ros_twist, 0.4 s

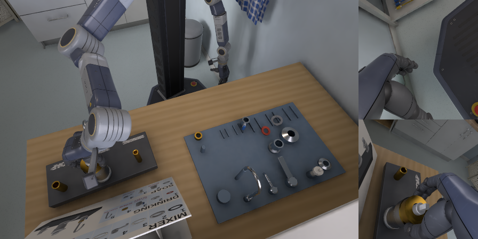R 422 -616 945, 0 0 -100, -61 -79 0, 50, tips 16 14 125, 24 79 126, 7 80 126, -10 41 61, -21 40 56. L 82 239 436, -49 0 -87, -87 0 49, 96, tips 15 12 123, 21 -106 124, 4 -106 125, -13 -107 122, -28 -104 102. Base. Camera 718 -515 1505, -41 29 -86, 58 82 0

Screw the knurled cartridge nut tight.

right_twist: {linear: {x: 0.000, y: 0.000, z: -0.001}, angular: {x: 0.00, y: 0.01, z: 1.07}}
right_gripper: {position: 0.060}
right_thumb: {thumb_x: 0.001, thumb_y: -0.011, thumb_z: 0.000}
right_index: {index_x: 0.000, index_y: 0.010, index_z: 0.000}
right_middle: {middle_x: 0.000, middle_y: 0.008, middle_z: 0.000}
right_ring: {ring_x: 0.000, ring_y: -0.003, ring_z: 0.005}
right_little: {little_x: 0.000, little_y: 0.000, little_z: 0.005}
left_twist: {linear: {x: 0.000, y: 0.000, z: 0.000}, angular: {x: 0.00, y: 0.00, z: 0.00}}
left_gripper: {position: 0.096}
left_thumb: {thumb_x: 0.000, thumb_y: 0.000, thumb_z: 0.000}
left_index: {index_x: 0.000, index_y: 0.000, index_z: 0.000}
left_middle: {middle_x: 0.000, middle_y: 0.000, middle_z: 0.000}
left_ring: {ring_x: 0.000, ring_y: 0.000, ring_z: 0.000}
left_little: {little_x: 0.000, little_y: 0.000, little_z: 0.000}
cmd_vel: {linear: {x: 0.000, y: 0.000}, angular: {z: 0.000}}
